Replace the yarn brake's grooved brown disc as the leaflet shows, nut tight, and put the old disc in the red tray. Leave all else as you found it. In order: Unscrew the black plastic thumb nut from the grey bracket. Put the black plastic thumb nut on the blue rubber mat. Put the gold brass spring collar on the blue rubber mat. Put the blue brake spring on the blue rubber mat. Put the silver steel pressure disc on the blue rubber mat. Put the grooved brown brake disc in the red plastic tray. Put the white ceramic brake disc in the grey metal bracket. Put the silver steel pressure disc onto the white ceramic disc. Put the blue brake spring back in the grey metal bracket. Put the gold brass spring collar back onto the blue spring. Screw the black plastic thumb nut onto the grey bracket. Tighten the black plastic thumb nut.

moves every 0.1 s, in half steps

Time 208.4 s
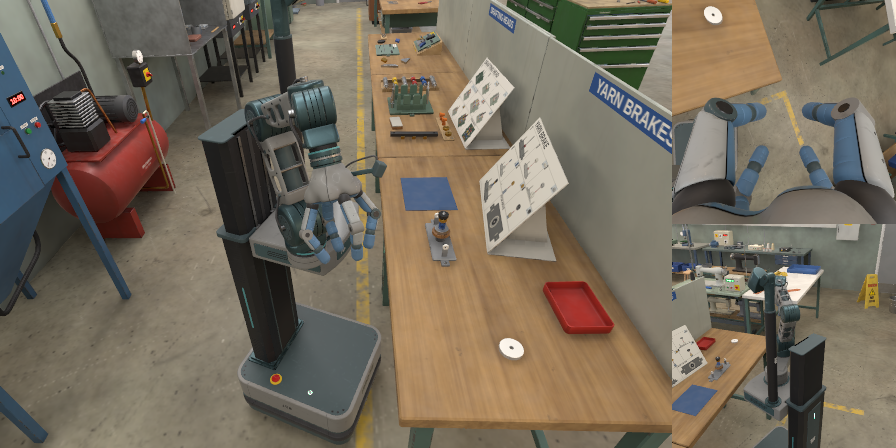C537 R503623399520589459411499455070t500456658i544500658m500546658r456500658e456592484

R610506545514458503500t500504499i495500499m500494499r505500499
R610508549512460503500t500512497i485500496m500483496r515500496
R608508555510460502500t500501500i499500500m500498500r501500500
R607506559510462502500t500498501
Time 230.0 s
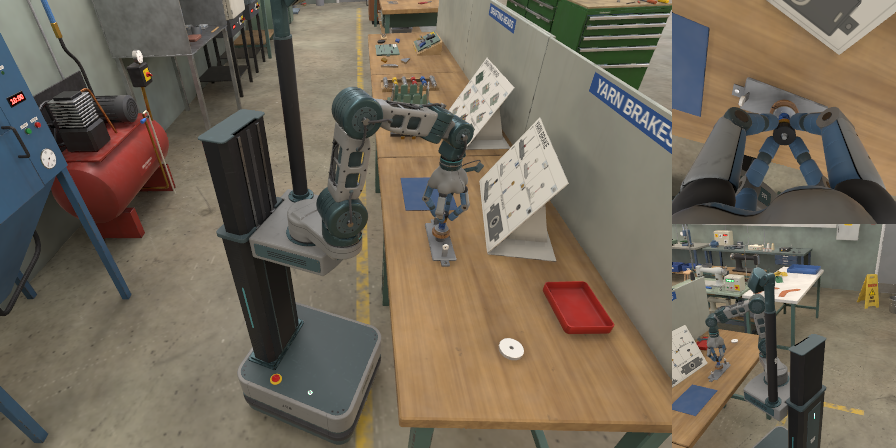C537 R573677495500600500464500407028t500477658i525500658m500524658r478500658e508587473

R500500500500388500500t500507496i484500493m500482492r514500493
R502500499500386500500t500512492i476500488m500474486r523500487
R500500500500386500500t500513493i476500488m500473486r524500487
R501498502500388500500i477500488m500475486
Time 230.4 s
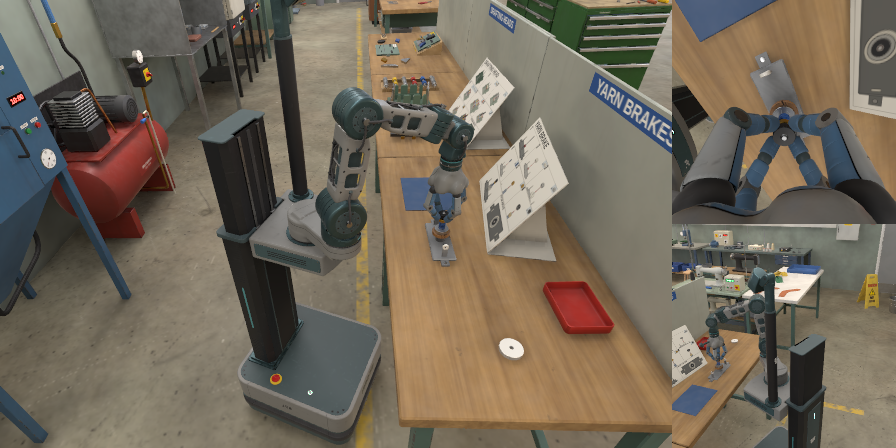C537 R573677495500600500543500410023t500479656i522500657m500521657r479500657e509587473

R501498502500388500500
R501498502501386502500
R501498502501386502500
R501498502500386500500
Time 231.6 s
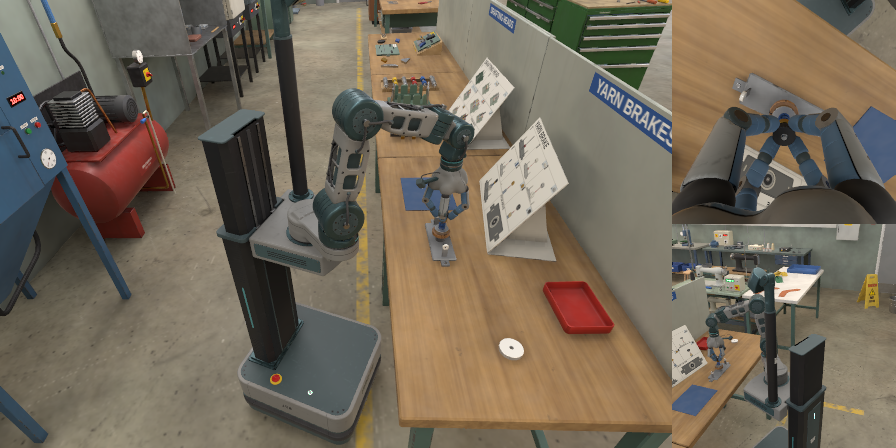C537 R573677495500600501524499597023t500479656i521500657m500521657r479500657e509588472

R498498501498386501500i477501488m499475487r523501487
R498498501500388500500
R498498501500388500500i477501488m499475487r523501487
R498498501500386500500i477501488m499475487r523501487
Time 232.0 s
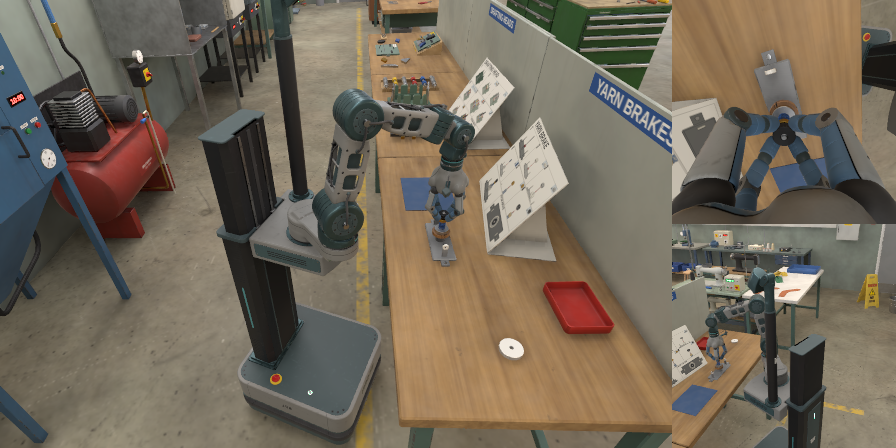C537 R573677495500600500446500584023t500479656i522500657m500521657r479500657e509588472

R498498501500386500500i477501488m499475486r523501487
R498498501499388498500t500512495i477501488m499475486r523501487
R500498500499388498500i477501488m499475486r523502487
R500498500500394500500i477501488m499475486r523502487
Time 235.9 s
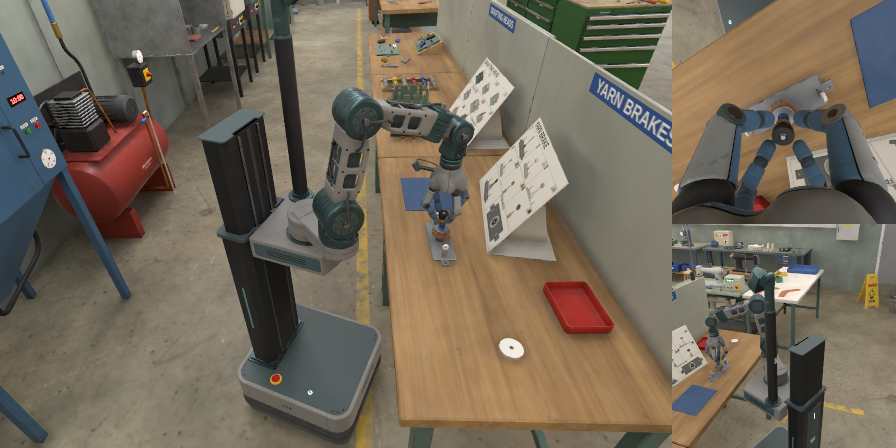C537 R573676495500600500599500517041t500470657i530500658m500531657r470500657e509588472

R499500498500614500500
R501498502502614499500
R501500502502614499500
R499500498500614500500
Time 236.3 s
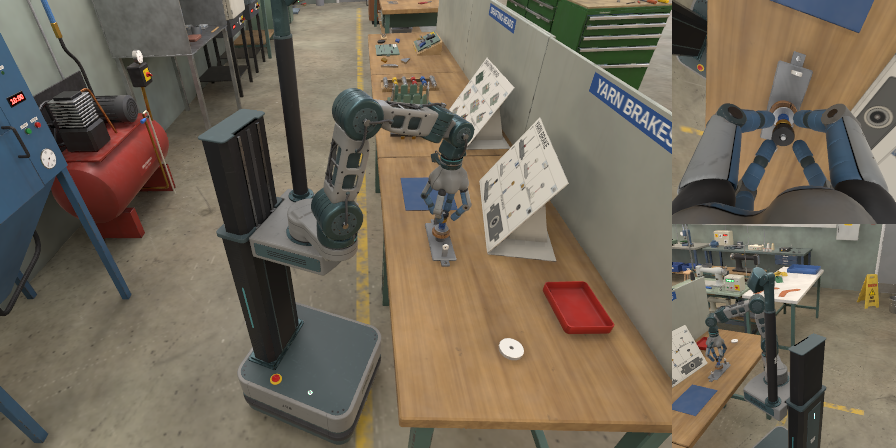C537 R573676495500600500579500439041t500470657i530500658m500531657r470500657e508588472

R499500498500614500500
R500500500500614500500
R500500500500614500500
R500500500500614500500
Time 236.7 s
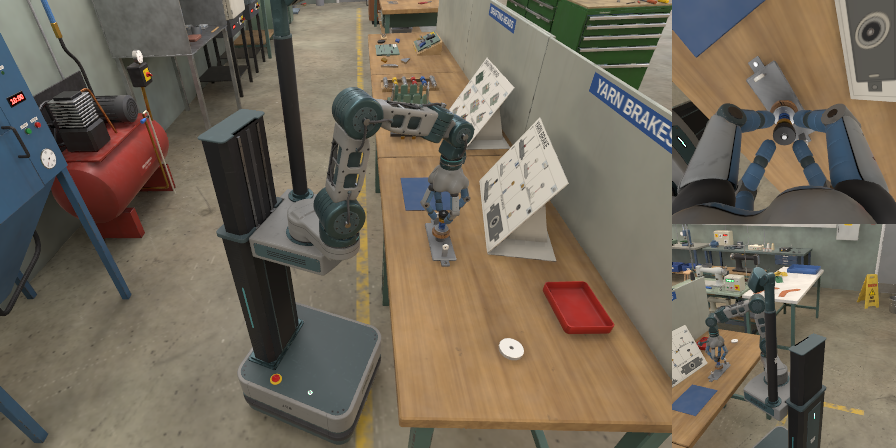C537 R573676495500600500509500400041t500470657i530500658m500531657r470500657e509587472

R500500500500614500500
R500498500500614500500
R500500500500614500500
R500500500500590500500
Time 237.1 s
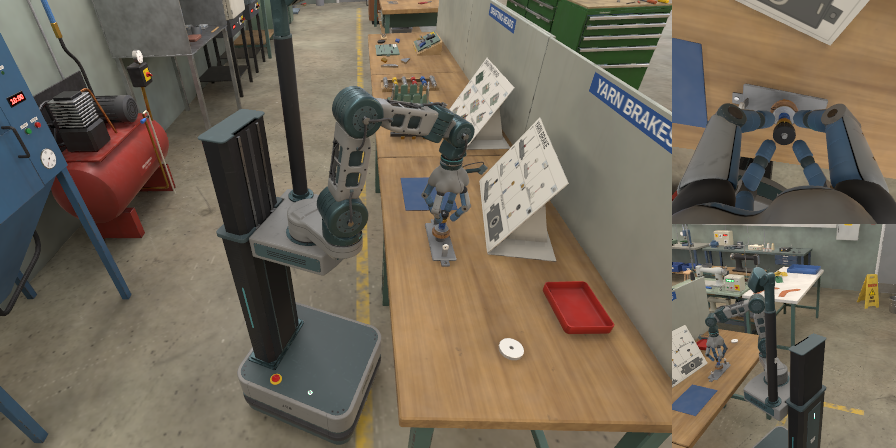C537 R573676495500600500433500426041t500470657i530500658m500531657r470500657e509587473

R500500500500546500500e498504494
hold
hold
hold
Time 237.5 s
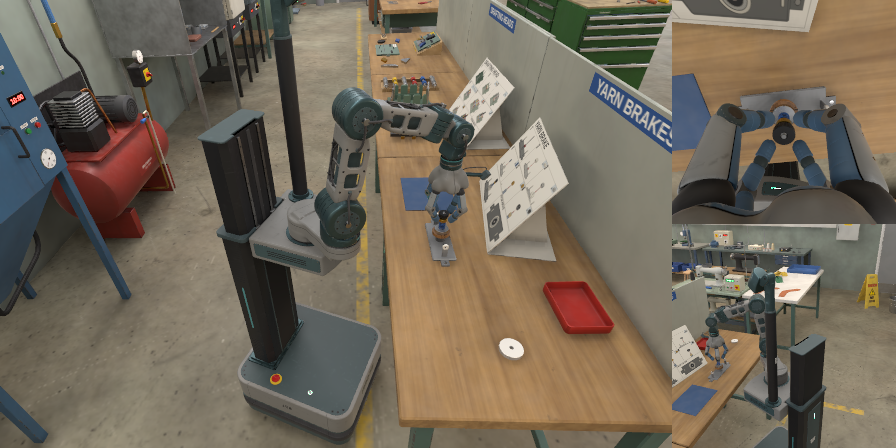C537 R573676495500600500419500441041t500470657i530500658m500531657r470500657e509587472

R501500502500500500500
hold
Rt500504500i495500500m500495500r504500500
R500500500500498500500
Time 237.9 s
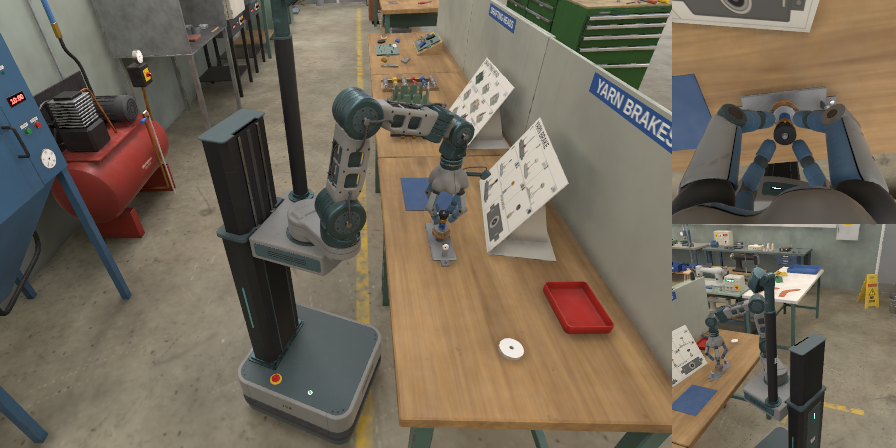C537 R573676495500600500419500441038t500472657i528500658m500529658r472500657e509587473

R499500498500496500500i495500500m500495500r504500500
Rt500504500i495500500m500495500r504500500
R500500500500496500500i495500500m500495500r504500500
R500500500500492500500t500504500i495500500m500495500r504500500
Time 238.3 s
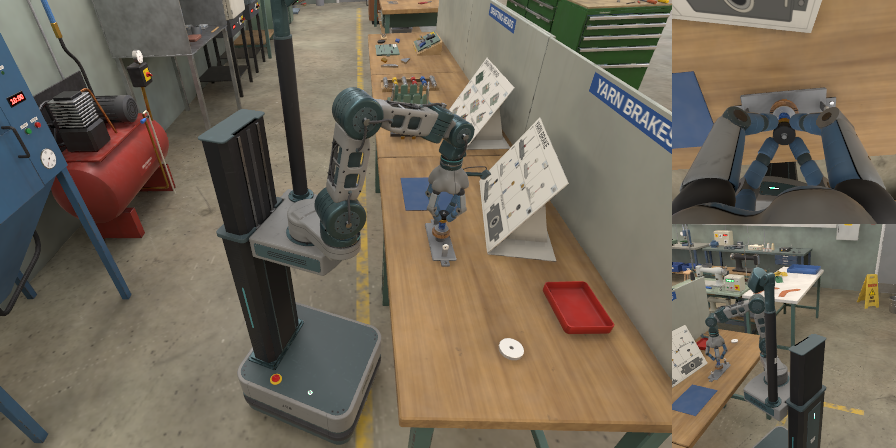C537 R573676495500600500421500439028t500476657i523500658m500523658r476500657e509587472

R500500500500468500500t500504501i499500500m500495500r504500500
R500500500500430500500t500499500i500500499m500500499r504500500
R501500502500400500500t500502498i493500497m500494497r505500498
R500500500500388500500t500508495i483500492m500485492r513500493
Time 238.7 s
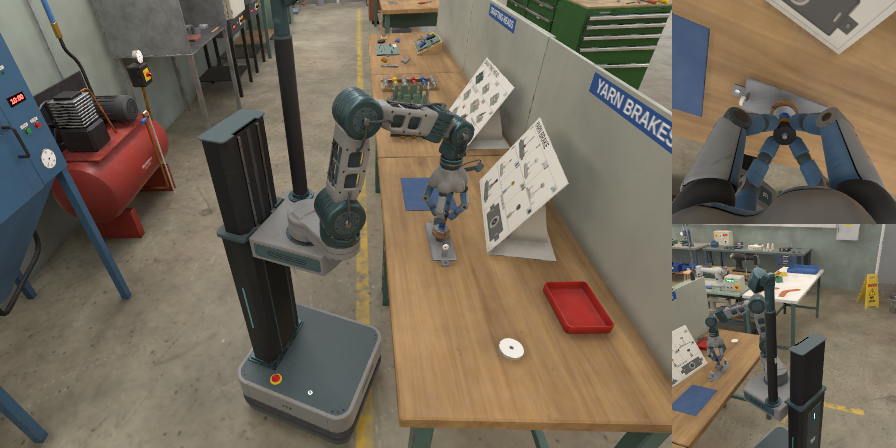C537 R573676495500600500463500407026t500477657i523500658m500523657r478500657e509587472

R500500500500386500500t500514493i475500488m500476488r521500488
R500498500502386499500t500514493i474500486m500475487r523500487
R500498500502388499500r522500488
R501498502500388500500t500513494
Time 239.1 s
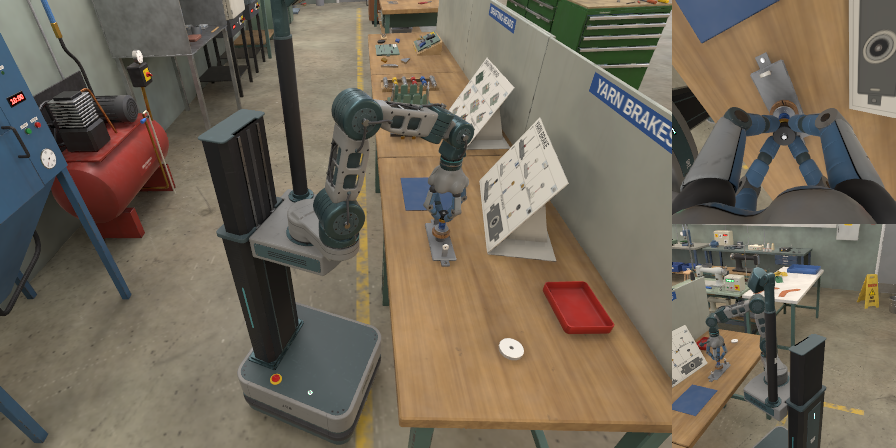C537 R573676495500600500543500410023t500479656i521500657m500521657r479500657e508588472

R501498502500386500500
R501498502500386500500
R501498502500388500500
R501498502500388500500
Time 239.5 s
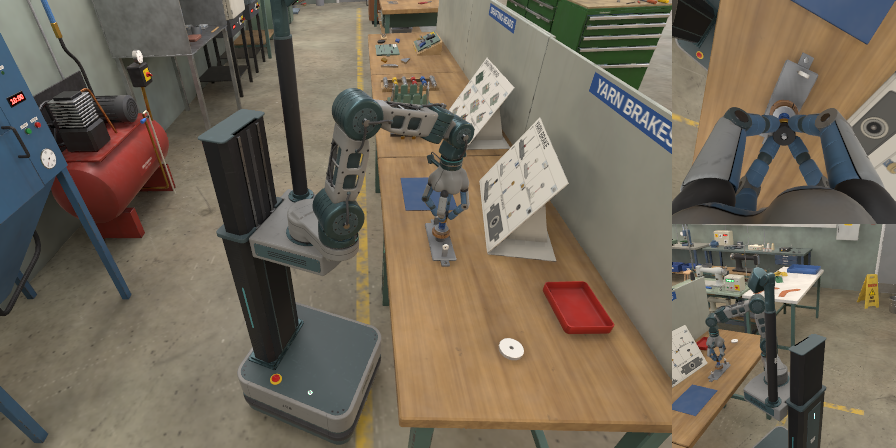C537 R573676495500600500595500469023t500479656i521500657m500521657r479500657e509588472

R501498502500386500500
R501498502500386500500
R501498502500388500500
R501498502500388500500
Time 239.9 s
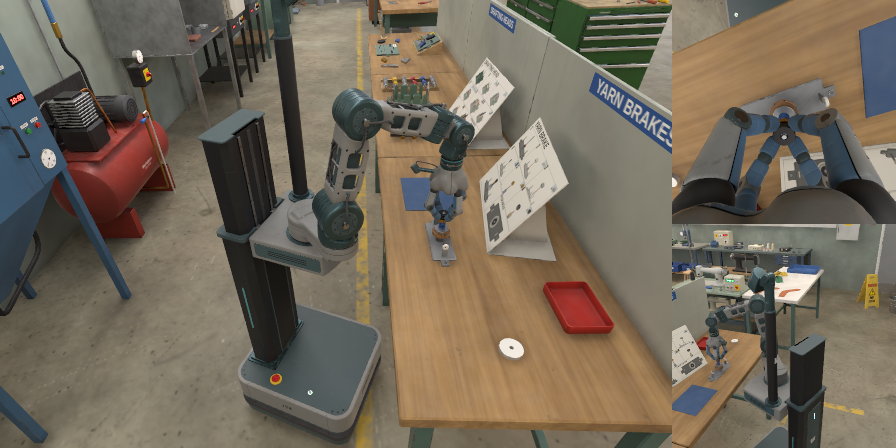C537 R573676495500600500588500548023t500479656i521500657m500521657r479500657e509588472

R499498503500386500500
R499498503500386500500
R499498503500386500500
R499498503500386500500
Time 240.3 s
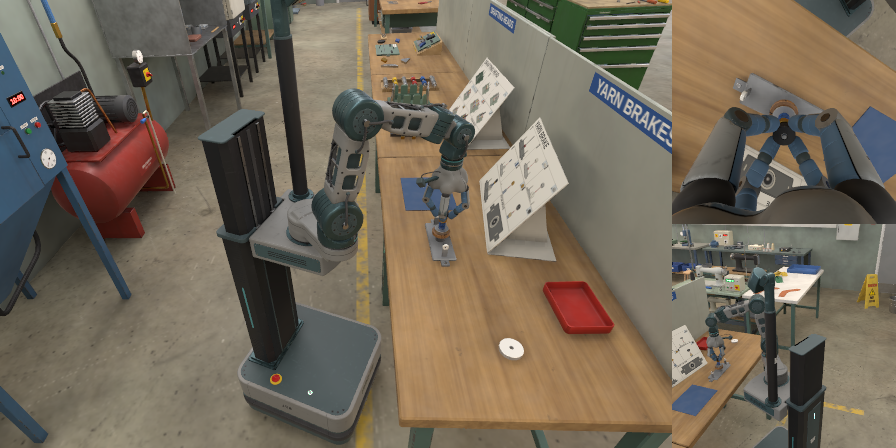C537 R573676495500600500524500597023t500479656i521500657m500521657r479500657e509588472

R499498503500388500500
R498498501500388500500
R498498501500386500500
R498498501500386500500
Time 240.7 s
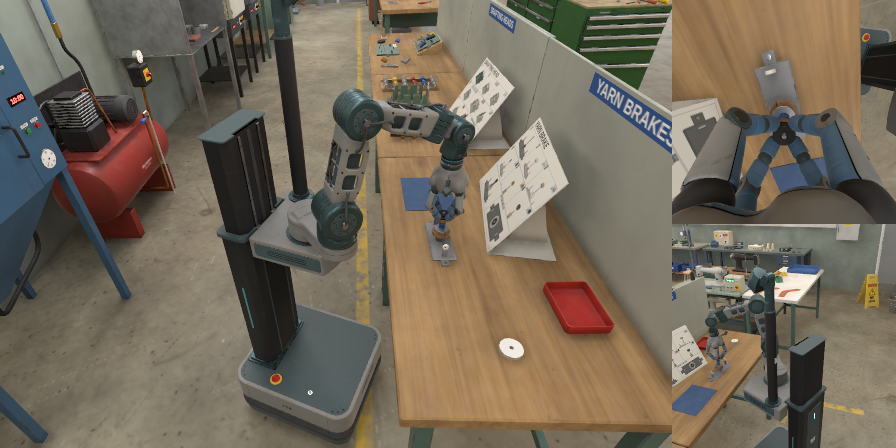C537 R573676495499600500446499584023t500479656i521500657m500521657r479500657e509588472

R498498501499388498500
R498498501499388498500
R500498500500386500500
R500498500500386500500
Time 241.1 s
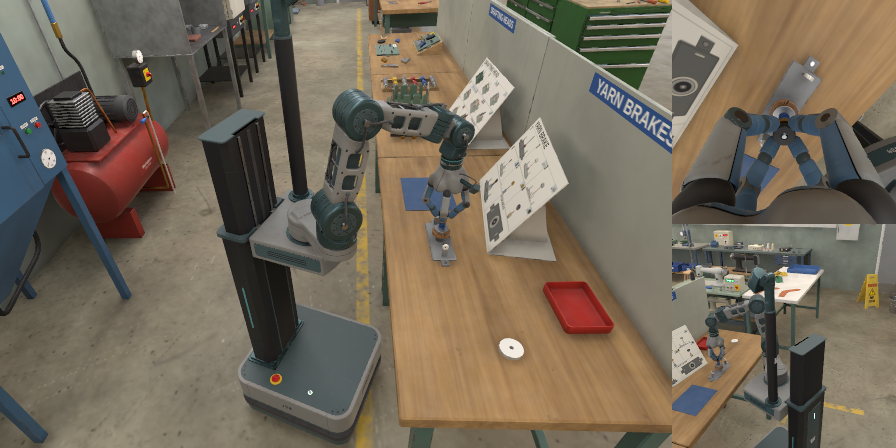C537 R573676495499600500402500518023t500479656i521500657m500521657r479500657e509588472

R500498500500412500500
R500498500500456500500
R500498500500488500500
Rt500510496i478500489m499480490r518500491
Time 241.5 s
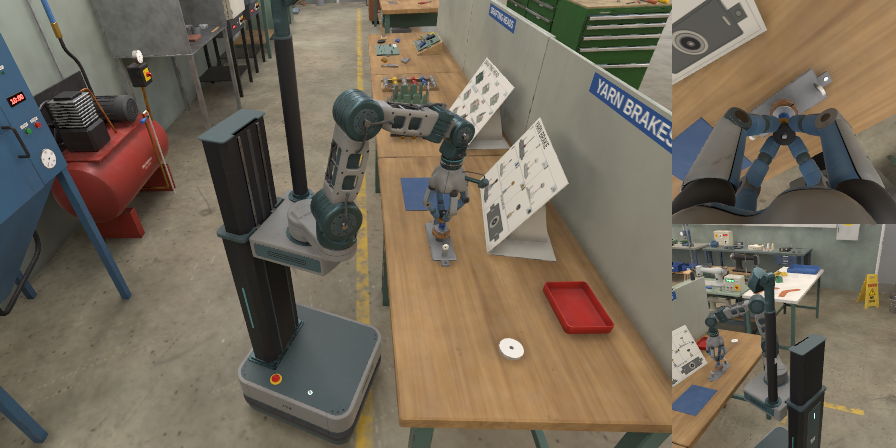C537 R573676495500600500401500488023t500479656i521500657m500521657r479500657e509588472

Rt500508497i482500491m499483492r515500493
Rt500506498i486500494m499487494r511500495
Rt500502499i495500498m500495498r504500498
R500498500500504500500t500499500i501500500m500501500r499500500
R500498500500510500500t500497500i503500500m500503500r497500500
R500500500500520500500t500495500i505500500m500505500r495500500
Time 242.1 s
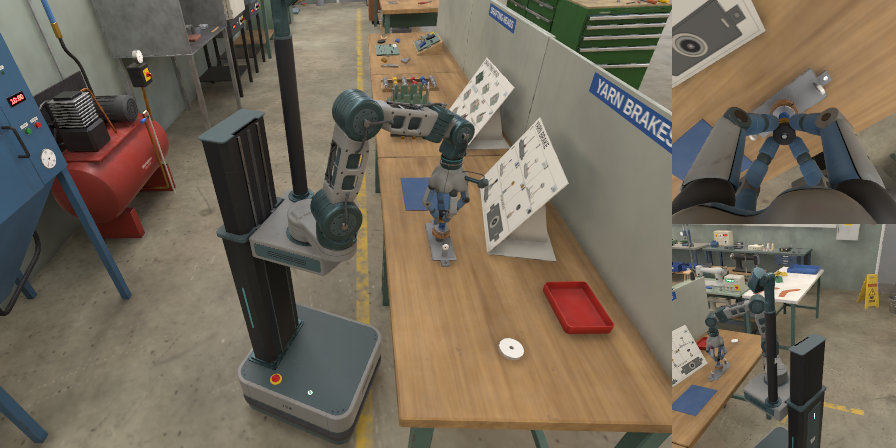C537 R573676495500600500400500491028t500477657i524500658m500523658r477500657e509588472

R500500500500546500500t500492500i508500499m500508499r492500500e498506496
R500500500500572500500t500495500i506500499m500506499r494500500
R497500499500594500500t500497501i503500500m500504500
R500500500500606500500
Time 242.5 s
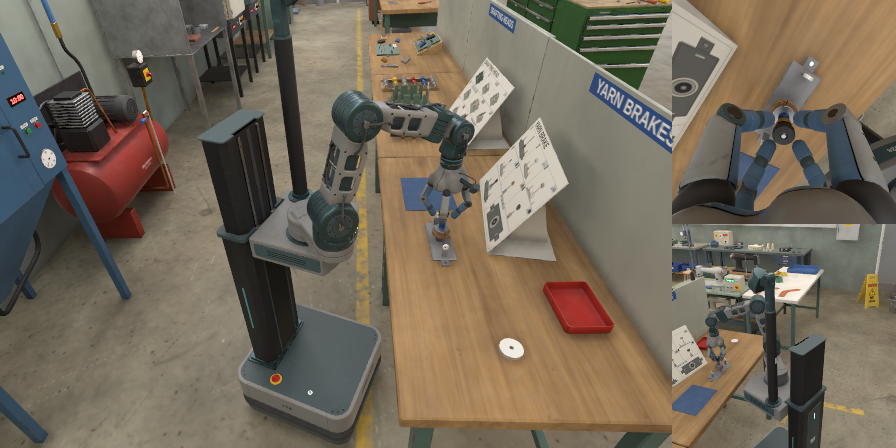C537 R573676495500600500407500538041t500470657i530500657m500530657r471500657e508589471

R501500502500612500500
R500500500500614500500
R500500500500614500500
R500500500500614500500
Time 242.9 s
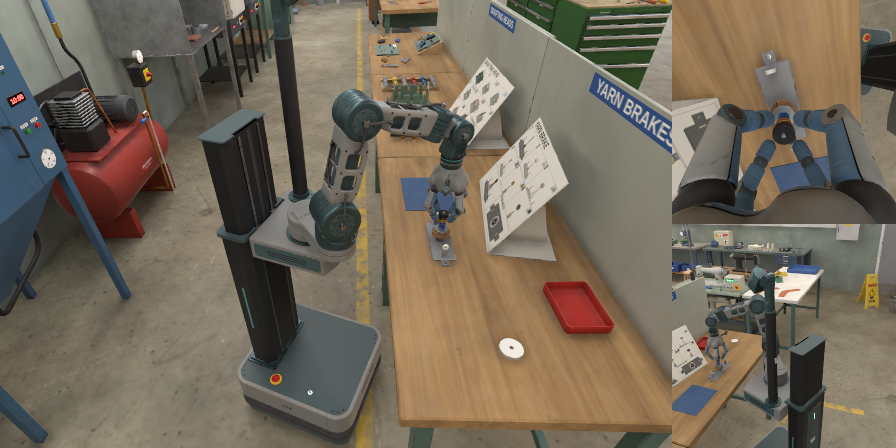C537 R573676495500600500464500593042t500470658i530500658m500531657r470500657e508588472

R500500500500612500500
R500500500500612500500
R500500500501612502500
R500500500501614502500
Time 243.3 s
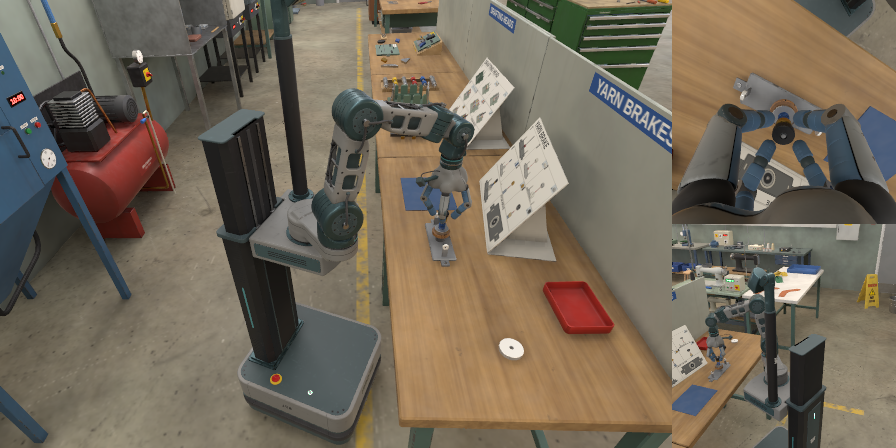C537 R573676495500600500544500590042t500470658i530500658m500531657r470500657e509588472

R500500500500614500500
R500500500500614500500e498504496
R500500500500612500500
R499500498500612500500
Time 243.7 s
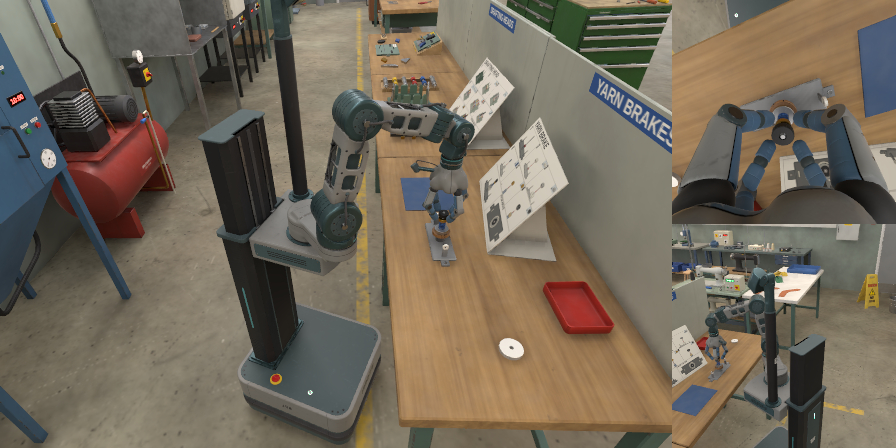C537 R573676495500600500596500529042t500470658i530500658m500531657r470500657e509588472

R500500500500612500500
R500500500500614500500
R499498498500614500500
R500498500500606500500
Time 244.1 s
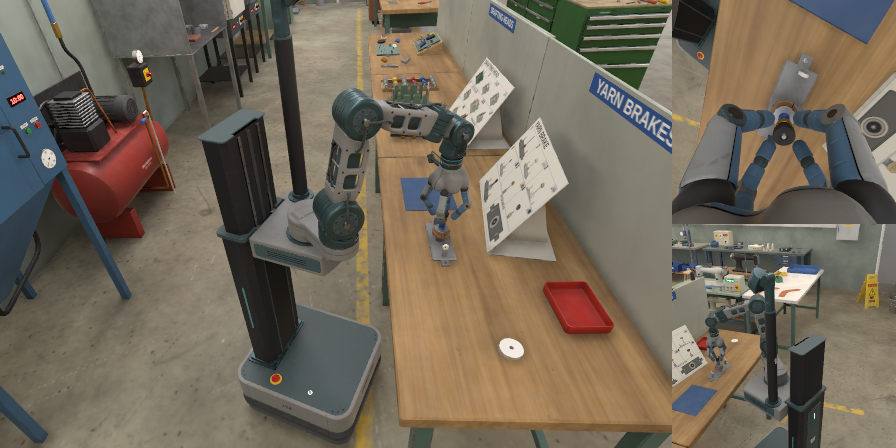C537 R573676495500600500587500450042t500470658i530500658m500531657r470500657e509588472

R500500500502566499500
R500502500500526500500
R499500498500504500500
hold
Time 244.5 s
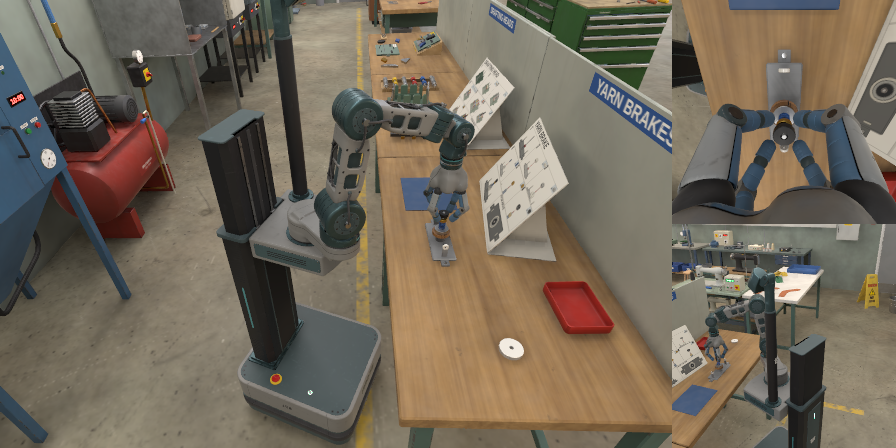C537 R573676495500600500568500426042t500470658i530500658m500531657r470500657e509588472

hold
R500500500500498500500t500505500i495500500m500495500r504500500
hold
R500500500500498500500t500505500i494500500m500495500r504500500
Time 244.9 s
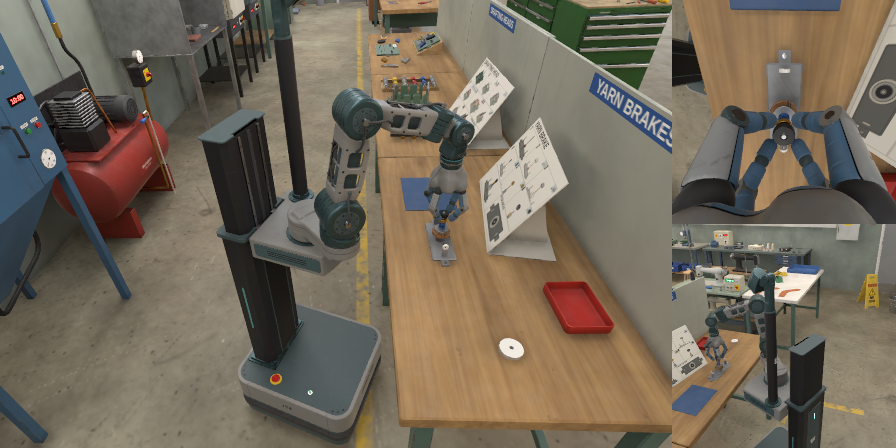C537 R573676495500600500568500427034t500474658i526500658m500527657r473500657e508588472

R500500500500496500500t500505500i494500500m500495500r504500500
R500500500500494500500t500505500i494500500m500495500r504500500
R500500500500484500500t500505500i494500500m500495500r504500500
R500500500500450500500t500501500i499500500m500499500r504500501
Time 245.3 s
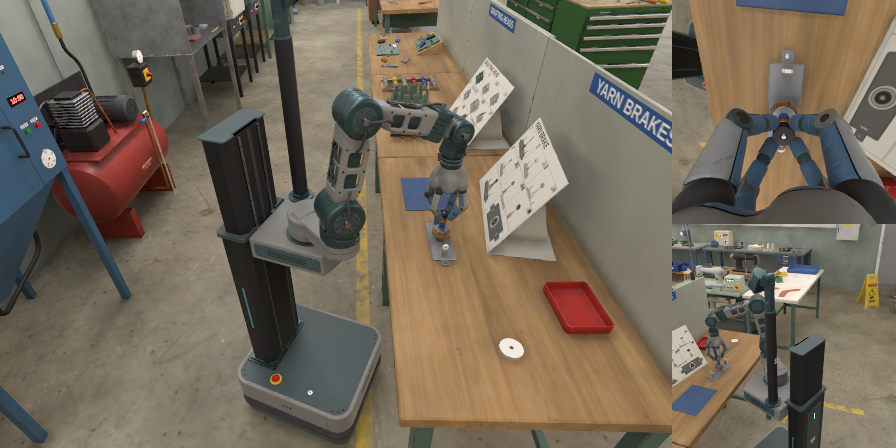C537 R573676495500600500576500434027t500478658i522500659m500524658r476500658e508588472

R500500500500412500500t500506497i491500496m500491496r508500497
R500500500500394500500t500512494i482500490m500482491r517500492
R500500500500390500500t500517491i474500485m500475486r523500486
R500500500500388500500
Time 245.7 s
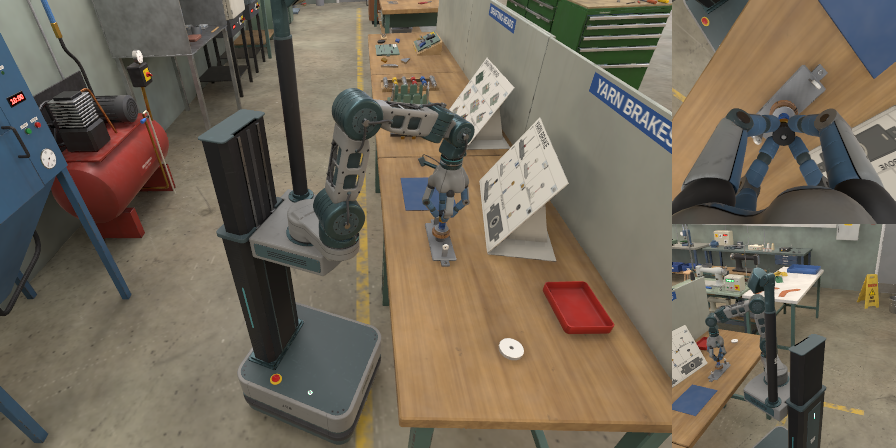C537 R573676495500600500600500504023t500479657i521500657m500522657r478500657e508588472

R500498500500388500500i476500487m500477488
R502498499500388500500r521500488
R502498499500388500500
R502498499500388500500
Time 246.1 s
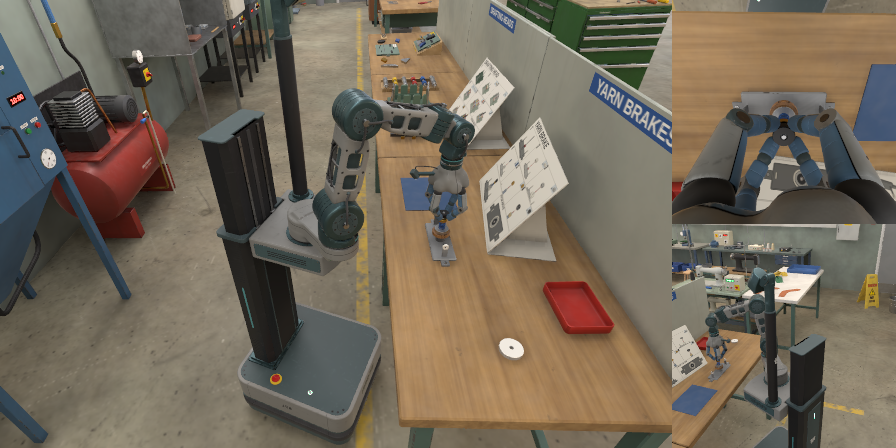C537 R573676495499600500566500575023t500479657i521500657m500522657r478500657e509588472

R503498501500390500500
R501498502499390498500
R501498502501388497500
R501498502500388500500
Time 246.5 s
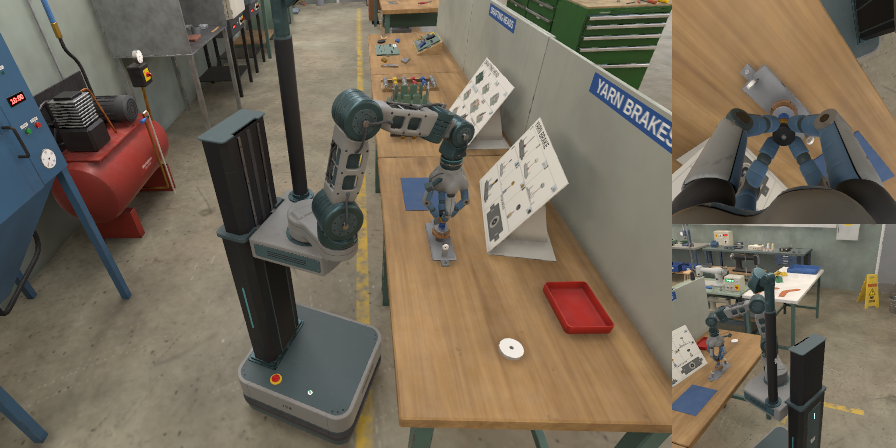C537 R573676495500600500492500600023t500479657i521500657m500522657r478500657e508588472

R501498502500388500500
R501498502500388500500
R501498502501388497500
R501498502499388498500
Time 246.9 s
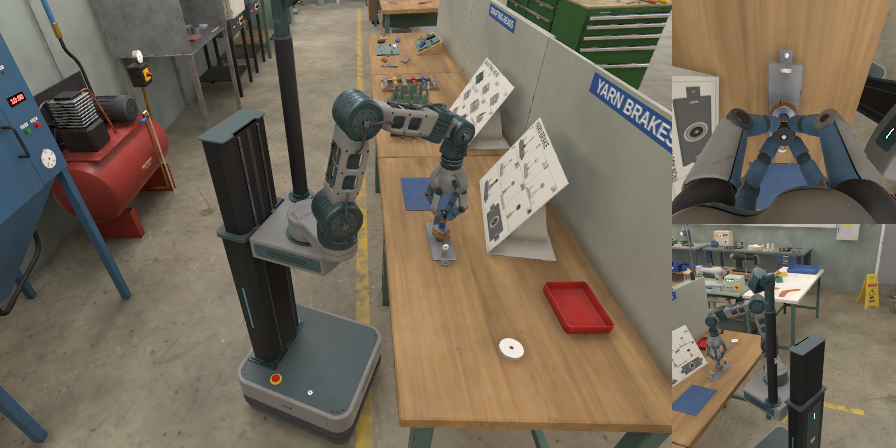C537 R573676495500600500422500563023t500479657i521500657m500522657r478500657e509588472

R501498502500388500500
R501498502500390500500
R501498502502396499500
R499496503502434499500
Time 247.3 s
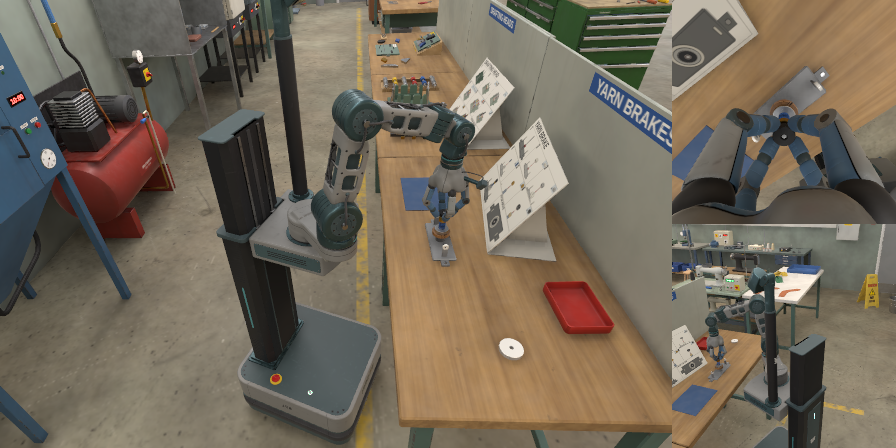C537 R573676495500600500400500493023t500480657i521500657m500522657r478500656e509588472

R498494501500474500500
R498494501
hold
hold
hold
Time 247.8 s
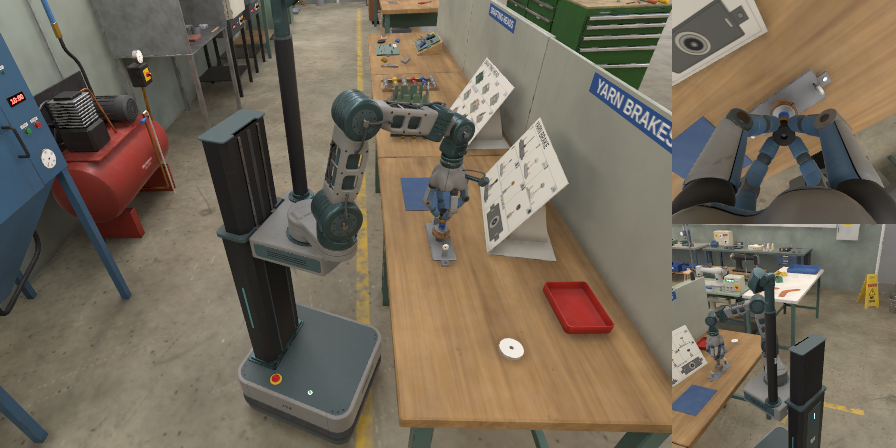C537 R573675495500600500401500488023t500480657i521500657m500522657r478500656e508588472

R501480502
R500460504501504497500
R501450519503514492500
R507456536505526487500t500512494i479500489m501481490r518500491
